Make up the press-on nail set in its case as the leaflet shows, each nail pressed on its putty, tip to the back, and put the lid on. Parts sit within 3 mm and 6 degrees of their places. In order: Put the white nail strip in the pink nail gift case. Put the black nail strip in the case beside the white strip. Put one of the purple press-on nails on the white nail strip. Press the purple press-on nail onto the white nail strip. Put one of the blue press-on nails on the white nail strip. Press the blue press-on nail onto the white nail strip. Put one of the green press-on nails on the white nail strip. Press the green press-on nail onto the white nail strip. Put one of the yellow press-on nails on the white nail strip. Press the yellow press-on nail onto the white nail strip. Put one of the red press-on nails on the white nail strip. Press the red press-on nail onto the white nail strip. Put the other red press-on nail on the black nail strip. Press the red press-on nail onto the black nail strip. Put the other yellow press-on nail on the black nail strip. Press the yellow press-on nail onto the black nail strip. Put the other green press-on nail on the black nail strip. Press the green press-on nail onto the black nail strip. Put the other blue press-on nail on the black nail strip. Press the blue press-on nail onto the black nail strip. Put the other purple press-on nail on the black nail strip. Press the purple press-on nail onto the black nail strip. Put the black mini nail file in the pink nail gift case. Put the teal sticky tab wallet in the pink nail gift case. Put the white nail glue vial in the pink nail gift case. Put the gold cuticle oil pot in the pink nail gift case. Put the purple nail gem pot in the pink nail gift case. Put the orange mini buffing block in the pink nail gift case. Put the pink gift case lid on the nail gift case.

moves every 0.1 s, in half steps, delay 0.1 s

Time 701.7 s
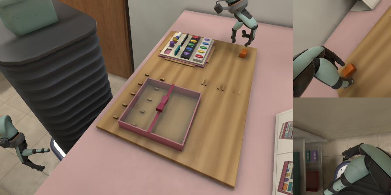C548 R398679326588547499457580458081t513490603i518589604m503590605e343575356 L593599407499600500416500554021t512484604i513437605m506463563e516544463

L514506497
hold
hold
hold
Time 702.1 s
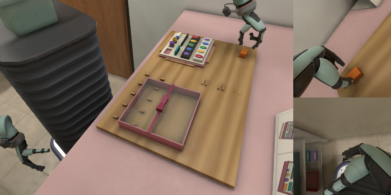C548 R398679326588547499457580458081t513490603i518589604m503590605e343575356 L596600406500600500416500555021t512484604i513437605m506463563e517545460

hold
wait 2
L496496499
hold
L498494500
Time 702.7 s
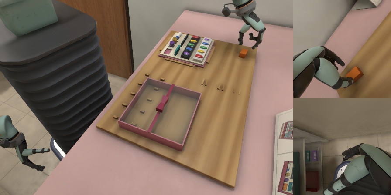C548 R398679326588547499457580458081t513490603i518589604m503590605e343575356 L595600406500600500416500555021t512484604i513437605m506463563e517545461

hold
hold
L498506499
L498516499
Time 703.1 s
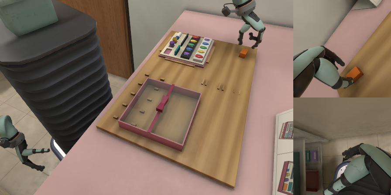C548 R398679326588547499457580458081t513490603i518589604m503590605e343575356 L595600406500600500416500555021t512484604i513437605m506463563e517545461

L500520498498500500500
L500518498
L498516500
L498512500
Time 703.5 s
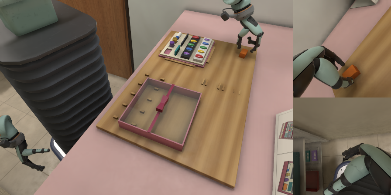C548 R398679326588547499457580458081t513490603i518589604m503590605e343575356 L595605406500600499416500555021t512484604i513437605m506463563e516547459

L498508499
L498504499
hold
hold
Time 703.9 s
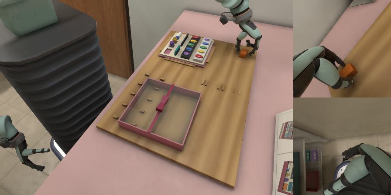C548 R398679326588547499457580458081t513490603i518589604m503590605e343575356 L595607406500600499416500555021t512484604i513437605m506463563e516548458

hold
Lt500495500i500505500
hold
Li500505500
Lt500497500i500505500
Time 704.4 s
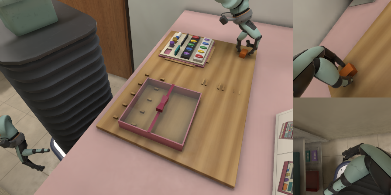C548 R398679326588547499457580458081t513490603i518589604m503590605e343575356 L595607406500600500416500555014t512479604i513442605m506463563e516548458

Lt500497500i500505500
Li500505500
Lt500499500
Lt500497500i500504499m500500499
Lt501493498i501507497m500500497
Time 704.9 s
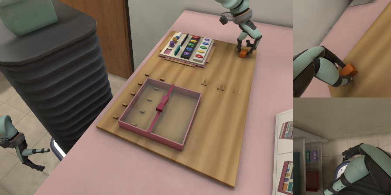C548 R398679326588547499457580458081t513490603i518589604m503590605e343575356 L595607406500600500416500555011t512478604i513446606m506463563e516548458

Lt501489497i502510496
Lm500500497
Lt501489497i501510497m500500497
hold
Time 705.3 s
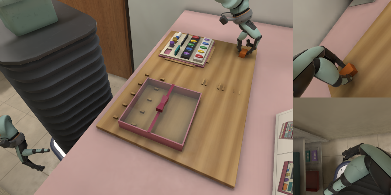C548 R398679326588547499457580458081t513490603i518589604m503590605e343575356 L595607406500600500416500555009t513477604i513447605m506463559e516548458

Lm500500497
hold
hold
L498492499m500500498
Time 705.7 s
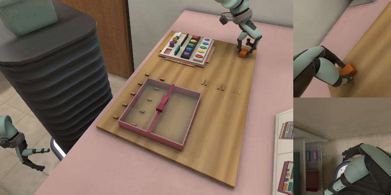C548 R398679326588547499457580458081t513490603i518589604m503590605e343575356 L595607406500600500416500555009t513477604i513447605m506463556e516548458

L498490500
L498484500
L498480499m500499498
L498476499
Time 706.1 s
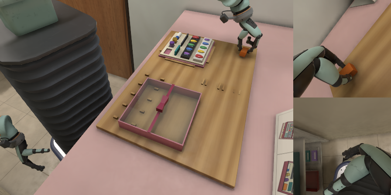C548 R398679326588547499457580458081t513490603i518589604m503590605e343575356 L595604406500600500416500555009t513477604i513447605m506462553e516547459

L500472498
L500474500
L498478500
L498486499
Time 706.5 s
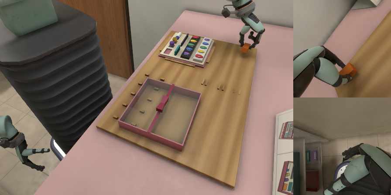C548 R398679326588547499457580458081t513490603i518589604m503590605e343575356 L595600406500600500416500555010t513477604i513447605m506462553e517545461

hold
hold
L488482501
L471470500
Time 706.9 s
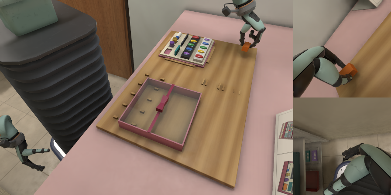C548 R398679326588547499457580458081t513490603i518589604m503590605e343575356 L594598406500600500416500555010t513477604i513447605m506462553e517544462

L445474502500498500500
L421484504500496502500
L409490505500496502500e460500557
L402494504500496500500
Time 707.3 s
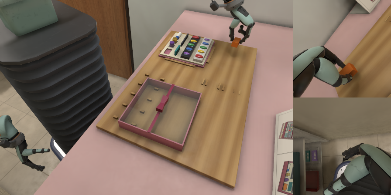C548 R398679326588547499457580458081t513490603i518589604m503590605e343575356 L577595407500600500415500552010t513477604i513447605m506462553e510543473

L402496502500496500500
L402498502500496502500
L402498502500494502500
L402498504
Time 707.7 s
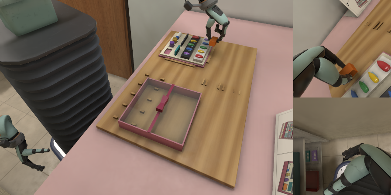C548 R398679326588547499457580458081t513490603i518589604m503590605e343575356 L558595408501600500413501549010t513477604i513447605m506462553e501543483

L400498505499496502500
L400498503499494502500
L402500502500494502500
L404502504
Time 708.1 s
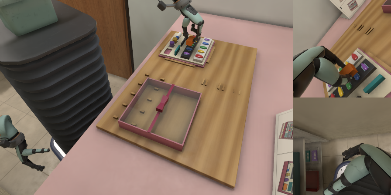C548 R398679326588547499457580458081t513490603i518589604m503590605e343575356 L534595410501600499411501546010t513477604i513447605m506462553e489546490

L415508503502496501500
L431516502
L457524500500498502500
L481526498
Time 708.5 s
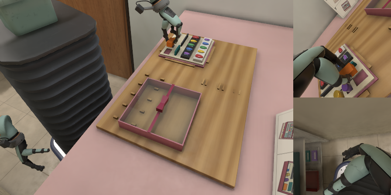C548 R398679326588547499457580458081t513490603i518589604m503590605e343575356 L522599410500600500410500544010t513477604i513447605m506462553e479550492

L496516499
Lt500490498
hold
L500498498
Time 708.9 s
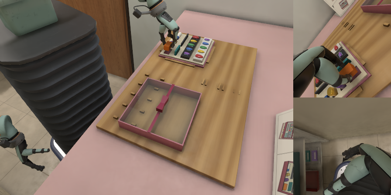C548 R398679326588547499457580458081t513490603i518589604m503590605e343575356 L521601410500600500410500544010t512477604i513447605m506462553e478551491

hold
L500502498
L500506498498500499500
L500508498496498499500
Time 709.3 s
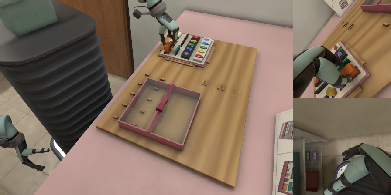C548 R398679326588547499457580458081t513490603i518589604m503590605e343575356 L521602410500600499410500544010t512477604i513447605m506462553e478552491

L500510498
L501510498498500500500
L501508498
L500508498
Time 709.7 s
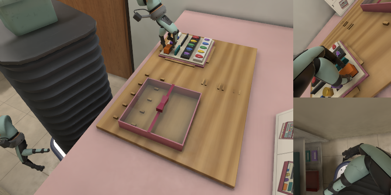C548 R398679326588547499457580458081t513490603i518589604m503590605e343575356 L521604410500600498410501543010t512477604i513447605m506462553e477553491

L500508498
L500506498
hold
hold
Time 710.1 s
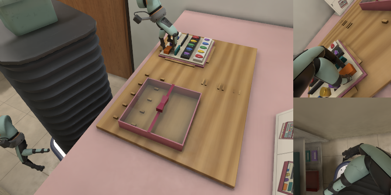C548 R398679326588547499457580458081t513490603i518589604m503590605e343575356 L521606410500600498410501543010t512477604i513447605m506462553e476553491

Lt501494499i501506499
Lt500499500i500501500
Lt500501500i500499500
Lt500502500i500499500
Lt500502500i500498500
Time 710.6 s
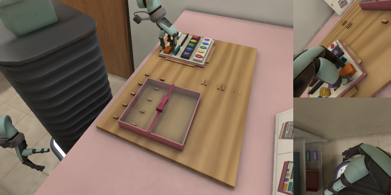C548 R398679326588547499457580458081t513490603i518589604m503590605e343575356 L521606410500600498410501543013t512478604i513445605m506462553e476553491

Lt500503500i500498500
Lt500503500i500497500
Lt501502500i500497500m500501504
Lm500500505
Li500498500m499500505
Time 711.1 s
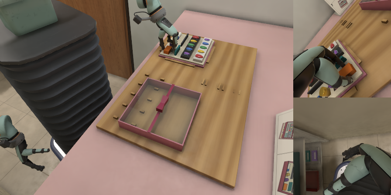C548 R398679326588547499457580458081t513490603i518589604m503590605e343575356 L521606410500600498410501543017t512481604i513441605m506462557e476553491

Lm499500505
Lm500501503
L500496500m500501503
L500492500m500501502
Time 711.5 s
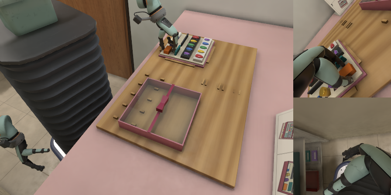C548 R398679326588547499457580458081t513490603i518589604m503590605e343575356 L521606410500600498410501543017t512481604i513440605m505463561e476553491

L500486498m500500502
L500480498
L501476498
L500474498
